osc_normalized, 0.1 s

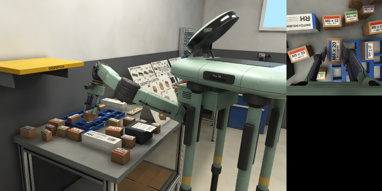R 671 298 126, -7 34 -94, 97 24 1, 41. Base. Camera -405 926 553, 70 -67 -26, -68 -73 4

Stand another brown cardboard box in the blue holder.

[0.019, -0.021, -0.016, -0.003, -0.001, 0.033, 0.46, 0.000, 0.000, 0.000]
